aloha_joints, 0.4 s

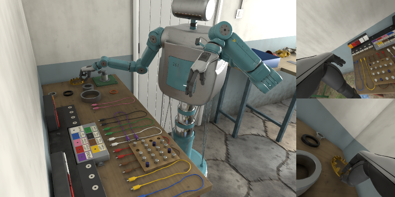R joints -7 28 52 88 20 -44 8, 309 -737 886, 21 -29 -93, 57 -74 36, 0, tips 14 37 123, 16 58 125, 6 44 63. L joints 83 50 -42 113 65 -107 46, 489 265 1215, 0 0 -100, -100 0 0, 96, tips 15 12 123, 21 -106 124, 4 -106 125. Torso joints 355. Base. Camera 1200 580 1578, -69 -53 -49, -62 78 3
[1.450, 0.865, -0.726, 1.971, 1.128, -1.864, 0.810, 1.00, 0.015, 0.012, 0.123, 0.021, -0.106, 0.124, 0.004, -0.106, 0.125, -0.118, 0.483, 0.912, 1.538, 0.342, -0.772, 0.139, 0.00, 0.014, 0.037, 0.123, 0.016, 0.058, 0.125, 0.006, 0.044, 0.063, 0.355, 0.000, 0.000, 0.000]

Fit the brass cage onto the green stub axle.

[1.449, 0.866, -0.726, 1.971, 1.128, -1.864, 0.810, 1.00, 0.015, 0.012, 0.123, 0.021, -0.106, 0.124, 0.004, -0.106, 0.125, -0.123, 0.483, 0.919, 1.554, 0.348, -0.780, 0.142, 0.00, 0.017, 0.049, 0.119, 0.019, 0.044, 0.119, 0.006, 0.045, 0.062, 0.355, 0.000, 0.000, 0.000]
